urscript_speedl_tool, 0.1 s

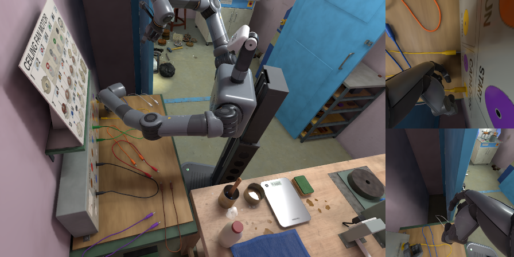R -159 536 1026, -51 85 -14, 18 26 95, 18, tips 18 22 108, 26 71 109, 6 44 75, -13 40 67. L -376 884 931, -68 36 64, -32 -93 18, 18, tips 17 -23 108, 26 -70 109, 6 -44 75, -13 -40 67. Base. Camera 951, 12 74 66, 99 -16 0

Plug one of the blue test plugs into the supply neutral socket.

speedl(in_tool([0.000, 0.000, 0.000, 0.00, 0.00, 0.00]), a=5) # right
rq_move(206) # right
set_thumb([0.000, 0.000, 0.000]) # right
set_index([0.000, 0.000, 0.000]) # right
set_middle([0.000, 0.000, 0.000]) # right
set_ring([0.000, 0.000, 0.000]) # right
speedl(in_tool([-0.006, -0.005, -0.014, 0.00, 0.00, 0.00]), a=5) # left
rq_move(207) # left
set_thumb([0.000, 0.000, 0.000]) # left
set_index([0.000, 0.000, 0.000]) # left
set_middle([0.000, 0.000, 0.000]) # left
set_ring([0.000, 0.000, 0.000]) # left
set_base([0.000, 0.000, 0.00])
